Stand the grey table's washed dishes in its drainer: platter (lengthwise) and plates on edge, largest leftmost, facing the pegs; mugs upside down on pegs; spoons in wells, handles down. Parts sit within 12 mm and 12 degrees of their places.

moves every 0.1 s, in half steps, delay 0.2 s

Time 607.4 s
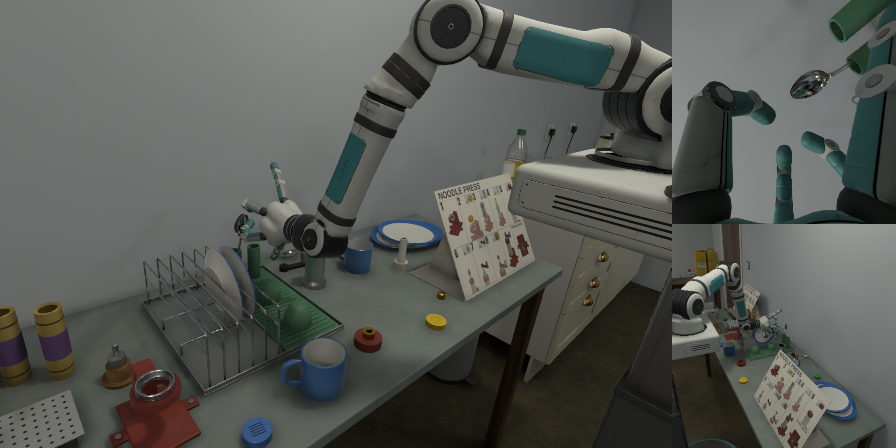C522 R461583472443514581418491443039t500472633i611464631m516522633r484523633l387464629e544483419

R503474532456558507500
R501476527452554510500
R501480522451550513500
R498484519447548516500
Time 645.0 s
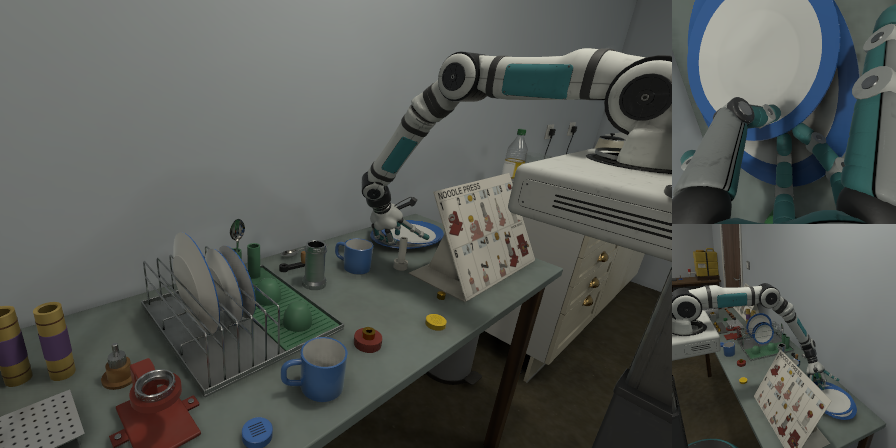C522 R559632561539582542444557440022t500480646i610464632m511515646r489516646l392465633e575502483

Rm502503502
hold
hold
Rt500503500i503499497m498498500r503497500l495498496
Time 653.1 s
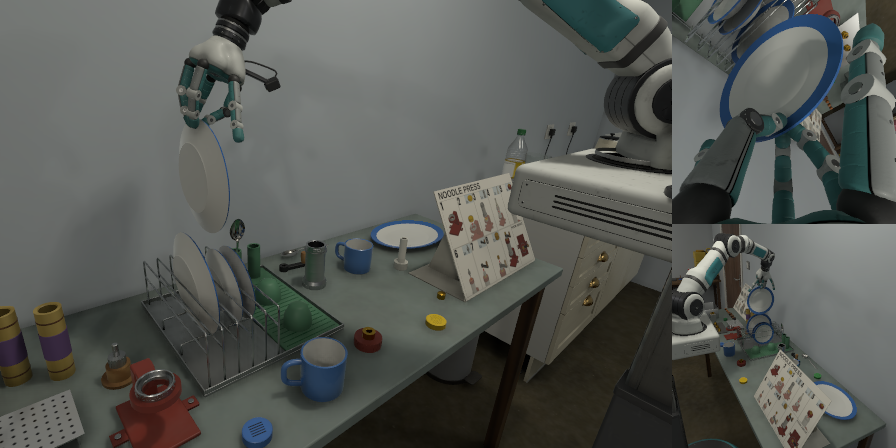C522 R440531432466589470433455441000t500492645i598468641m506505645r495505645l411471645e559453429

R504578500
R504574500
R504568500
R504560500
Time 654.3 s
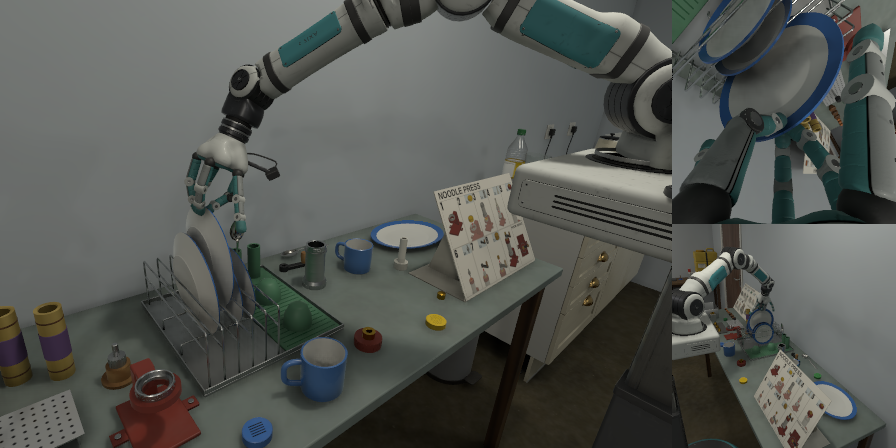C522 R440572432466589470433455441000t500492645i598468641m505505645r494505645l411471645e550469431

R504534500500502500500
R504526502
R504516500500500500500
R504506500
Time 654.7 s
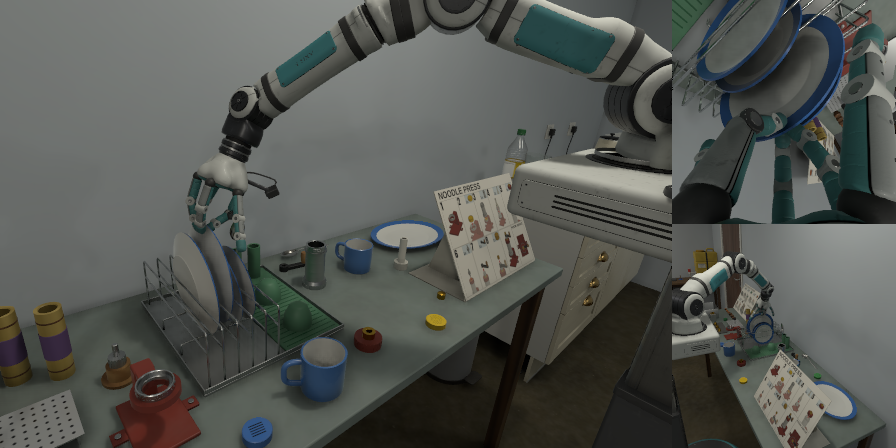C522 R440581432466589471432455441000t500492645i598468641m505505645r494505645l411471645e548473431

R503500499t500519487
hold
hold
R504496502m485481481
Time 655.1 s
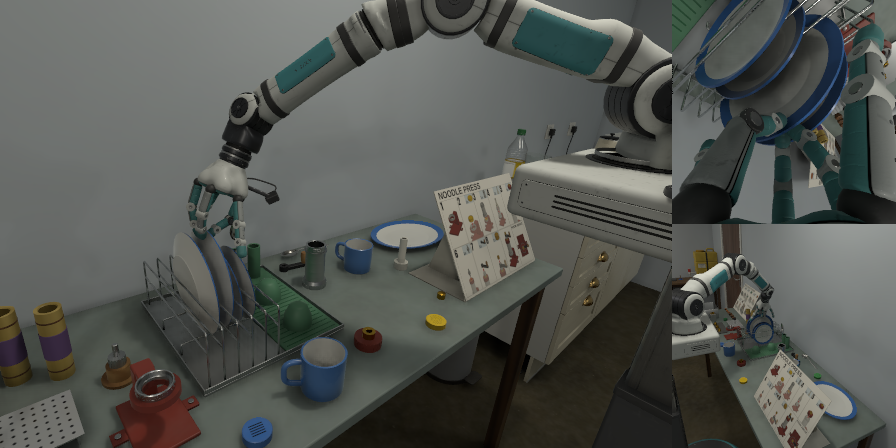C522 R440582432466589471432455441000t500491646i598468641m505504645r494505645l411471645e548474431

hold
hold
R505494502
hold
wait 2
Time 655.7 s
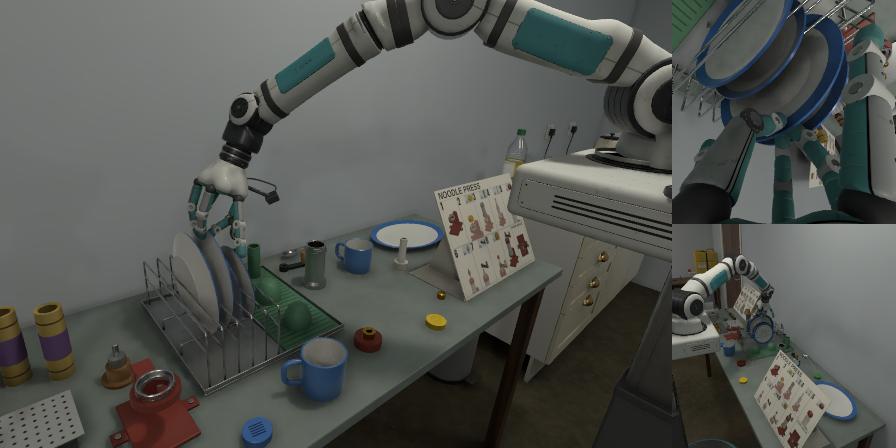C522 R440582432466589471432455441000t500491646i598468641m506504645r494505645l411471645e548474432

Rt500514491i501500499m489486487r510489490
R504494500t500504498i501500500m496496497r503497498
Rt500499500m500501500r500501500
R504492500m500501500r500501500
Rt500500499m500500499r500500499
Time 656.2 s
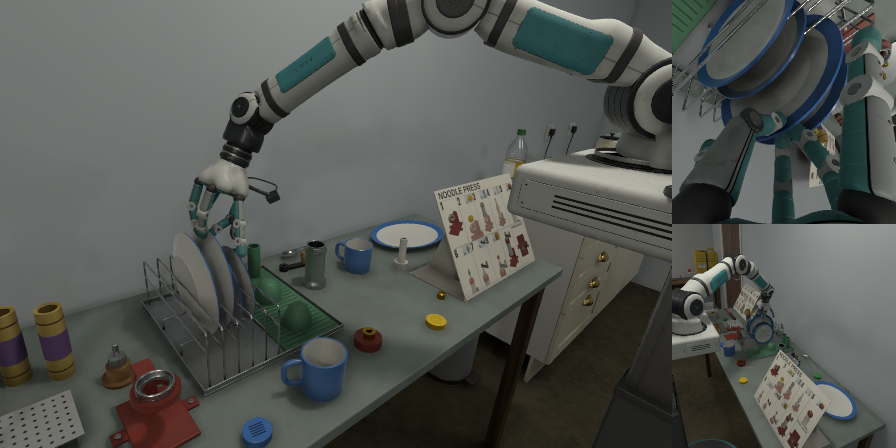C522 R440582432466589471433455441002t500490647i597468642m506505645r494506646l411471645e548474432

R504494502t500500499i499500501m500500499r500500499
R505494502t500498499m501502499r499502499
R505492502t500494499i505498496m502505500r497505500l491497495
R507482503t500494500i508498494m502506501r497506501l487496492
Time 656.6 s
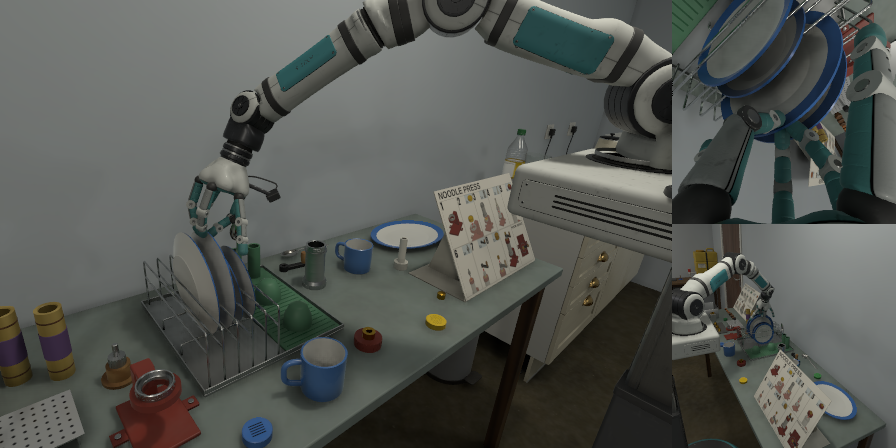C522 R441581433466589471433455441005t500488646i598468641m508506645r493507645l411471645e549473432

R511472505t500496501l484495489
R513456506t500499501i509497492m501504501r499504501l487496491
R514442508i508497493m501502501l490497492
R512434507i507498494l493497494
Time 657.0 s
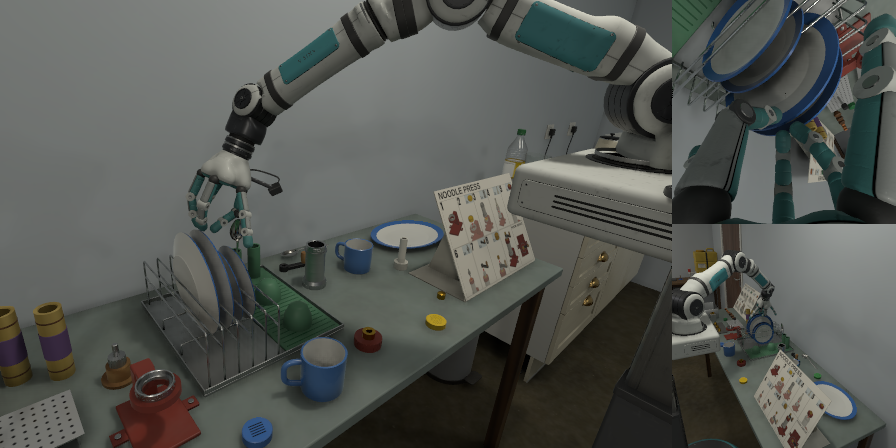C522 R442575434466589471433455441017t500483646i606466635m509512646r490512646l395466636e550469432

R510432507l495498496
R507446503
R505464502
R504482500
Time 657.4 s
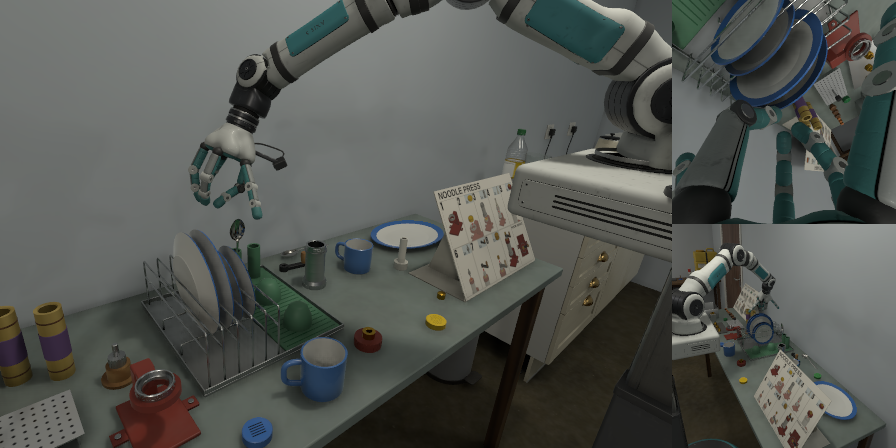C522 R444562435466589471433455441018t500483647i612464630m510513647r490514646l387463629e554461432

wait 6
R503498499
hold
hold
hold
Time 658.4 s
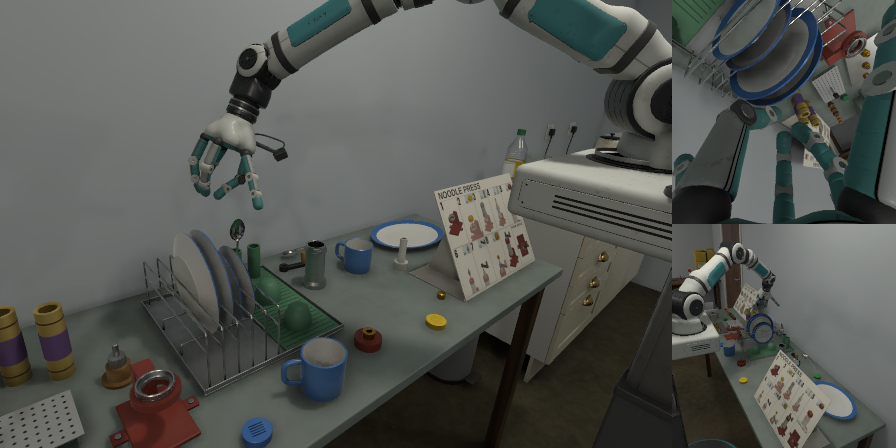C522 R444561435466589471433455441018t500483647i612464630m510513647r490514646l387463629e555460432

R513502510501500503500t500497500m502503500r498503500
R523510523502500505500t500493500m504506500r496506500
R539520541504502511500t500490500m506509500r494508500
R555528559507502514500t500489500m507510500r493510500
R573536573511504516500t500489500m507510500r493510500
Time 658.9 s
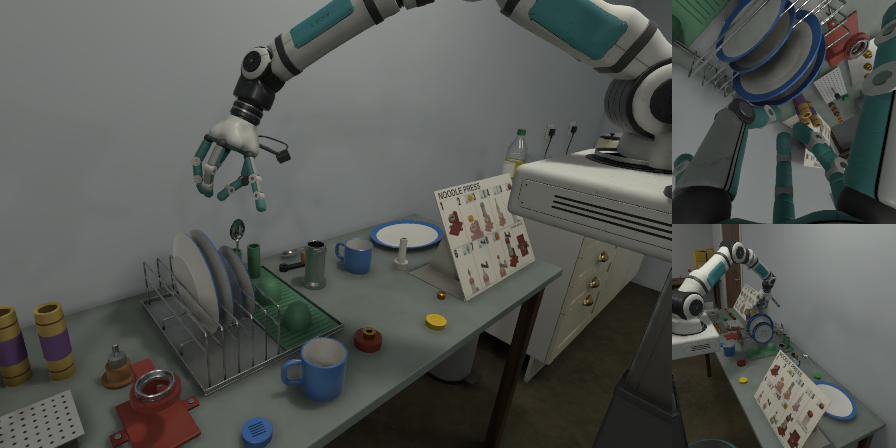C522 R446563438464589472434454441026t500478646i612464630m512517646r488517646l387463629e557457434

R585542581515506515500t500489500m507510500r493510500
R592544584520508513500t500489500m507510500r493510500
R594542585522508510500t500488500m507510500r493510500
R591542586522510505500t500488500m507510500r493510500
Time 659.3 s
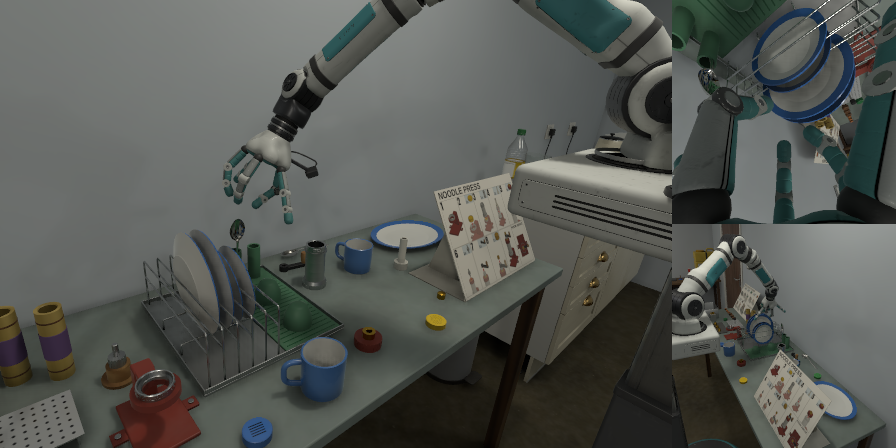C522 R462571455453586481437452439054t500465647i612464630m520528646r480528646l387463629e565450439

R591540588523510501500t500489500m507510500r493510500
R590538585525510498500t500489500m507510500r493510500
R587534581524510495500t500489500m507510500r493510500
R580530576521508492500t500489500m507510500r493510500
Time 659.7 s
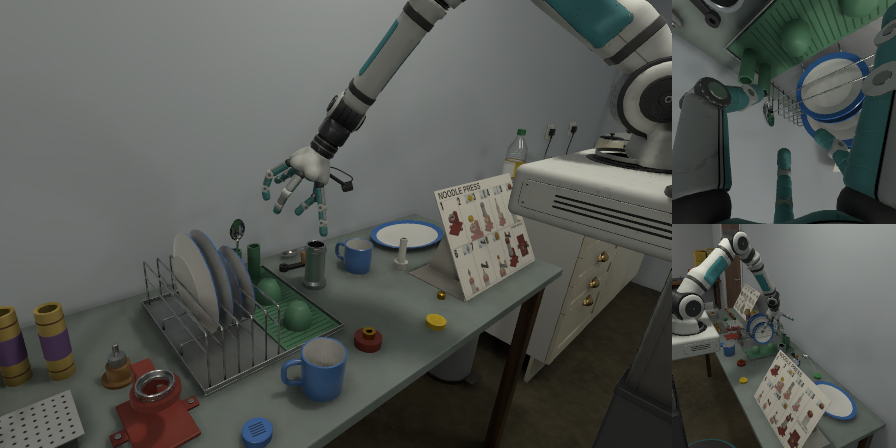C522 R481580474449586499434460436082t500450647i612464630m529540646r471540646l387463629e570447446

R575526572519508491500t500489500m507510500r493510500
R569524567517508490500t500489500m507510500r493509500
R564522563515508487500t500489500m507510500r493509500
R557518560514506489500t500489500m507509500r493509500
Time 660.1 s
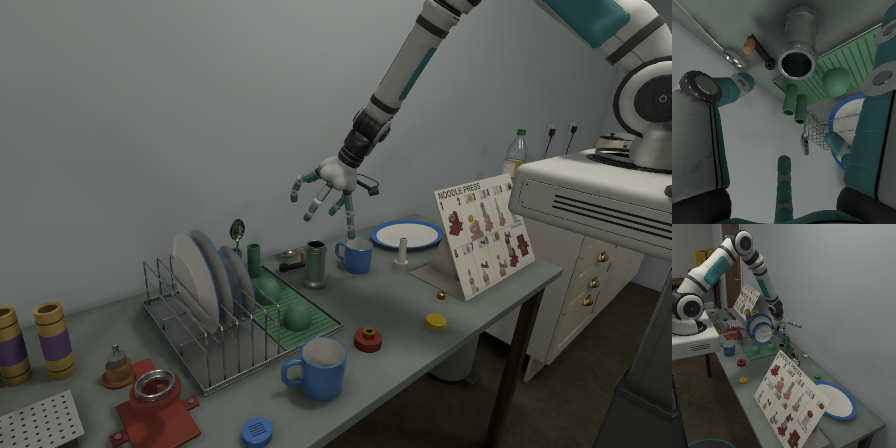C522 R497587491454588516428474436111t500436647i612464630m537551647r463551647l387463629e574447451

R552516556511506490500t500489500m507509500r493510500
R545512546508504491500t500489500m507509500r493510500
R535508535508504492500t500490501m507509500r493510500
R531506529506504492500t500490500m506509500r494508500
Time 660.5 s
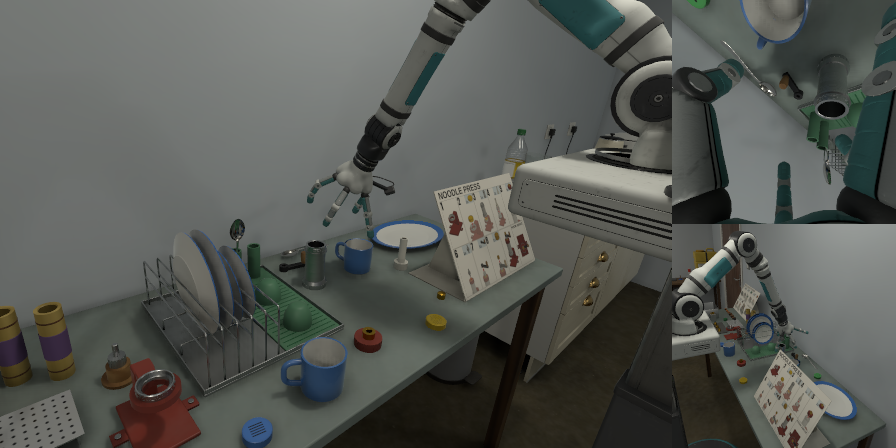C522 R509591504463590525423486437139t500422647i612464630m545563647r455563647l387463629e576449456

R534508532506502492500t500493500r496505500
R541510542505504489500t500496499
R546510550504504486500
R554512561503504484500e509516530
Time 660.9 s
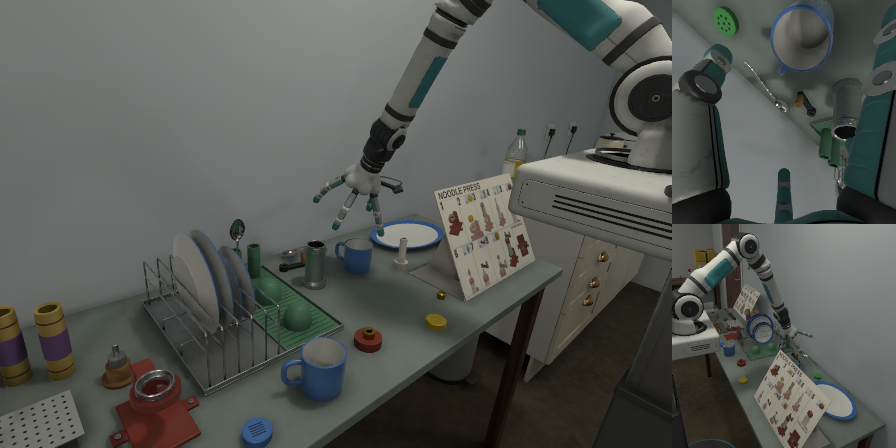C522 R516593512469590530421493438158t500411647i612464630m553573647r447573647l387463629e577450459

R562514573502504481500
R582518588500506476500
R591512605498506475500
R589520600493504477500
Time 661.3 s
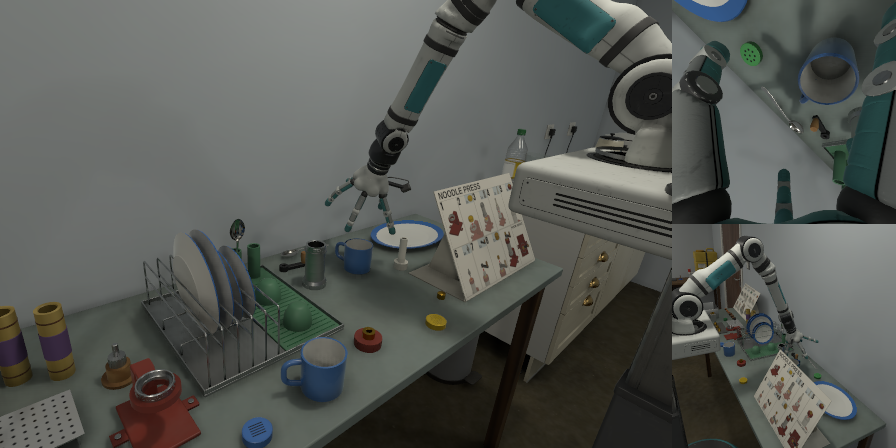C522 R527597525480592533419504441158t500410646i612464630m553573647r447573647l387463629e580454466

R583518600489502480500
R583518600486500483500
R585516600482498486500
R587514601478496490500
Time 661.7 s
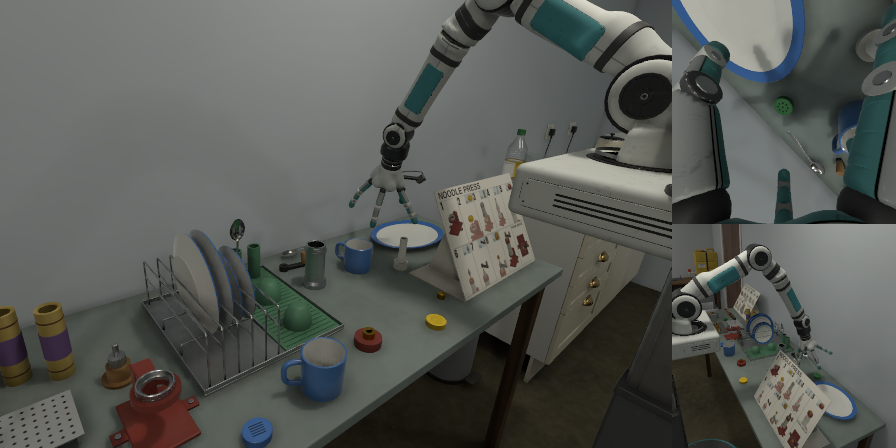C522 R546601547497596527419513443158t500410646i612464630m553573647r447573647l387463629e586463479

R588512599476494494500
R582510586478494499500
R574506570481494503500
R557502549486494503500
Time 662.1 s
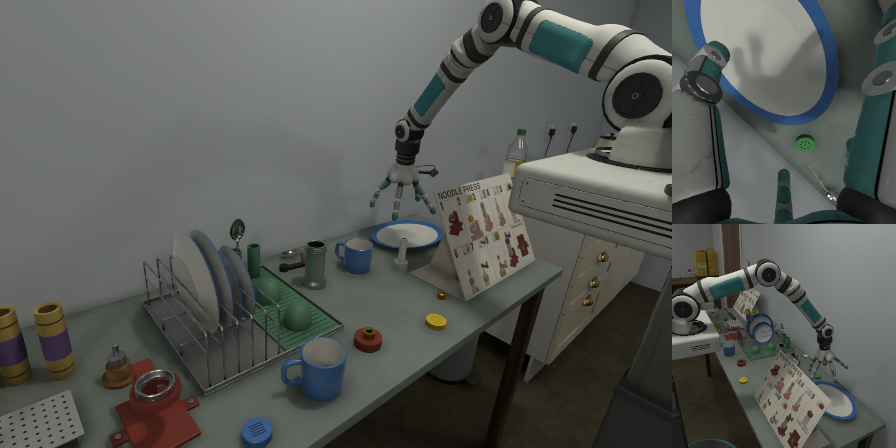C522 R565605568502599510422508438158t500410646i612464630m553573647r447573647l387463629e597478492

R537500529491496500500
R520498513496498500500
hold
hold
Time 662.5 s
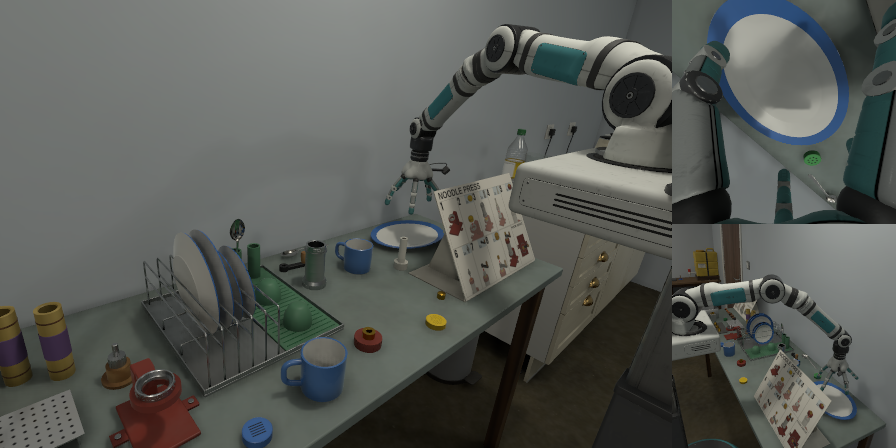C522 R576606577500600500424500435158t500410646i612464630m553573647r447573647l387463629e603487496

R499498497
hold
R501506498
R501516498
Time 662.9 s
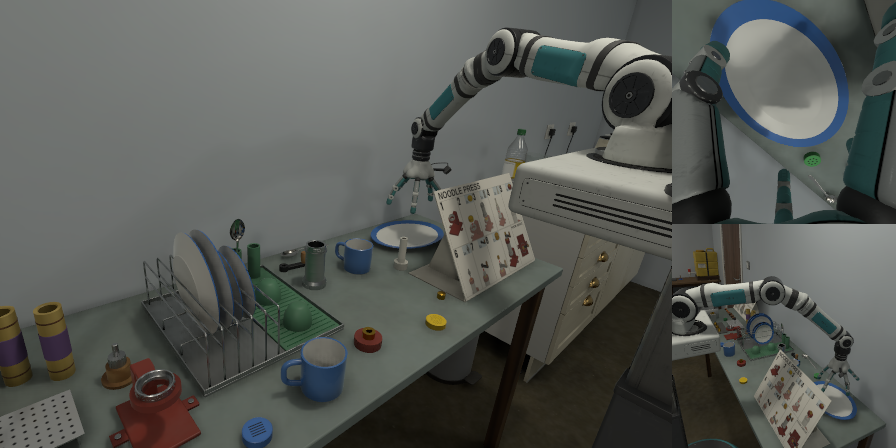C522 R576606578500600500424500435158t500410646i612464630m553573647r447573647l387463629e603488496

R501534498
R498548499
R499560497502498501500
R498564499
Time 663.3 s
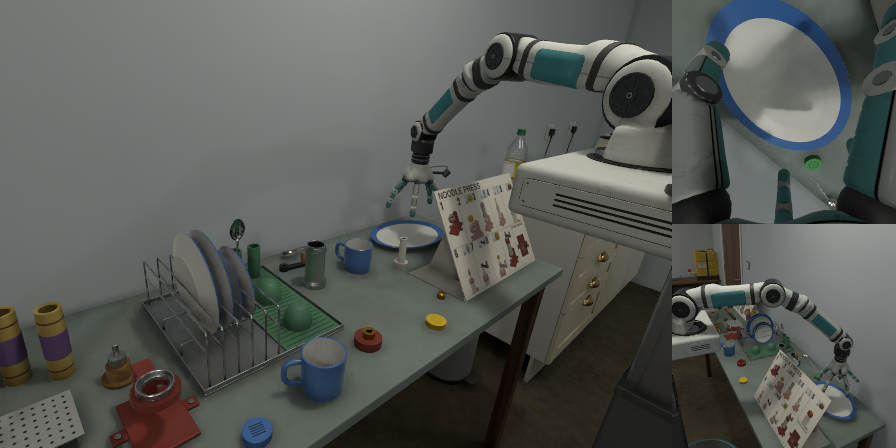C522 R576611578500600500424500435158t500410646i612464630m553573647r447573647l387463629e602494497

R501564498
R499562497
R501552498
R501540498
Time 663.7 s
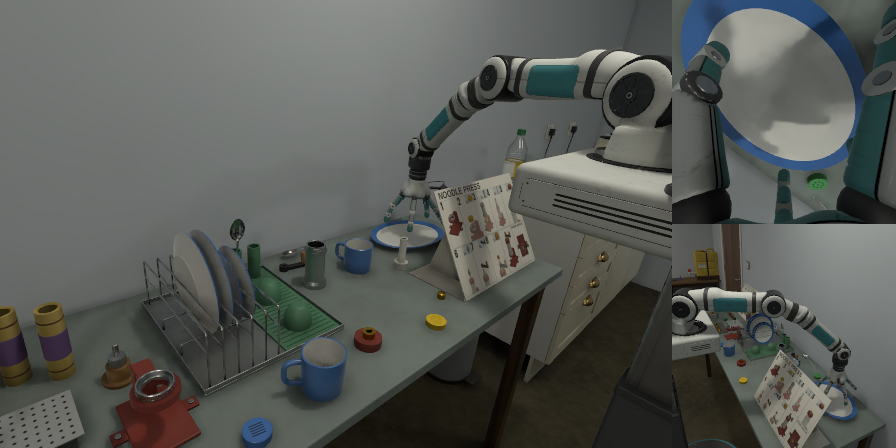C522 R575625578500600500425500434158t500410646i612464630m553573647r447573647l387463629e602507498

R501528498
R501518498
R501510498
R501504498
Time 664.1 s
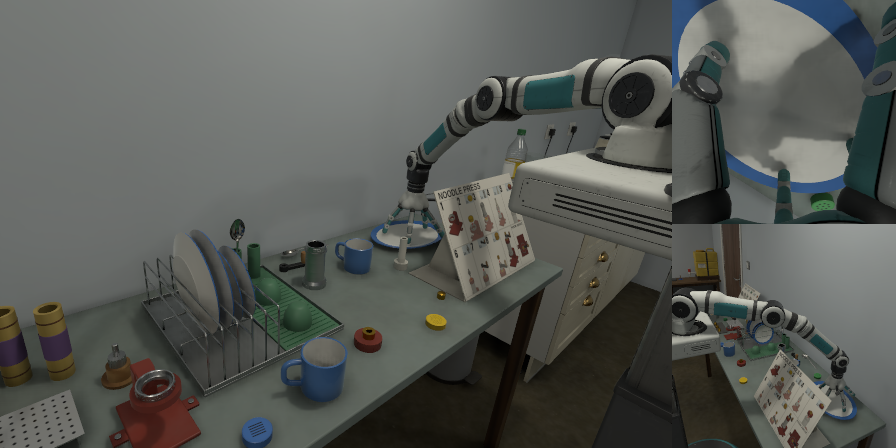C522 R575634578500600500425500434158t500410646i612464630m553573647r447573647l387463629e602515497

R501504498
R502504496501498498500m500499500
hold
hold
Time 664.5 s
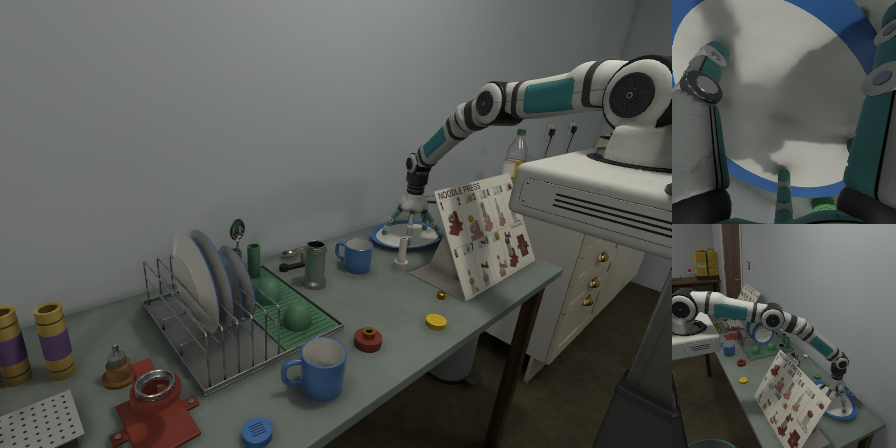C522 R575635578500600500425500434158t500410646i612464630m553574647r447573647l387463629e602516497

R502504496m501498500
R502508496
R502510496500502500500m500497500
R502510495500506500500
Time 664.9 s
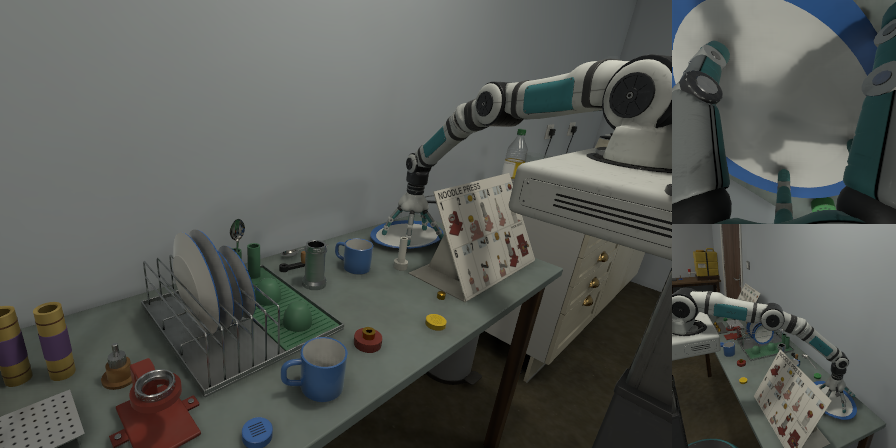C522 R575635578500600500425500434158t500410646i612464630m553574646r447573647l387463629e602516497

R505510493498514499500
R507510494498524499500t500501501m499498501r499499500
R510510491498530499500
R513510490500534500500
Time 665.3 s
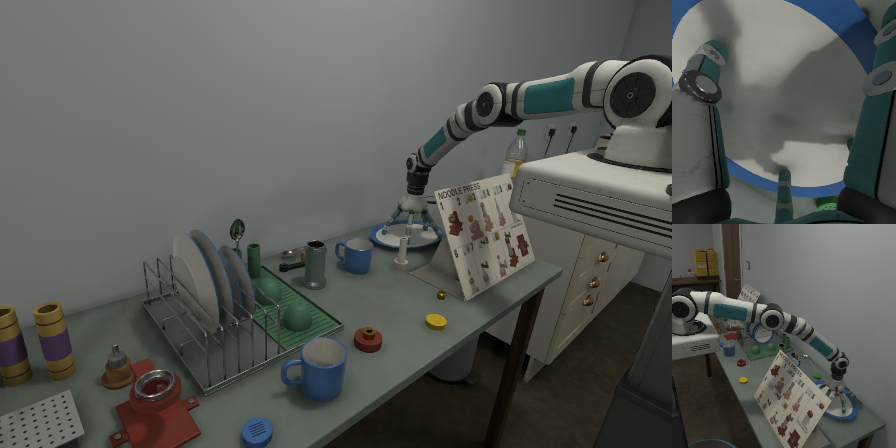C522 R575635578499600500419500441158t500409646i612464630m554572646r448574647l387463629e602516497

R513510490500538500500t500502501m499500501r498498500
R511510490500540500500m498500502
R509510489500538500500
R508510491499538502500m497501501
